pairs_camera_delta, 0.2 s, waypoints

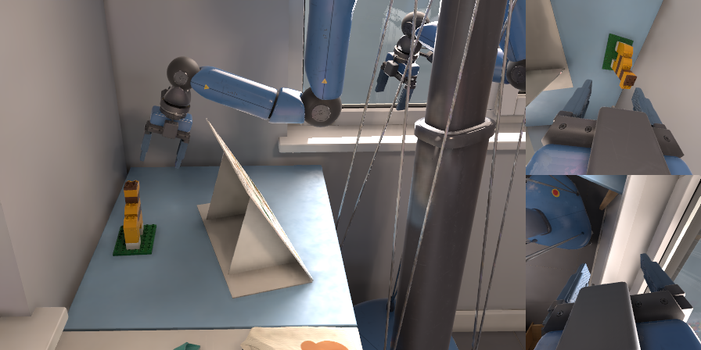R 376 -231 1665, -16 78 61, -45 -61 65, 94. L -249 -41 1377, -31 85 43, -94 -21 -27, 75. Base. Camera 1570, -1 -88 -47

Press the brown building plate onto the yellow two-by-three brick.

R: position x=-1 y=+0 z=+0 | L: position x=+9 y=-2 z=-2 rotation rx=-0.7 ry=-0.5 rz=+0.0 | base forward=+0 left=+0 turn_left=+0.0
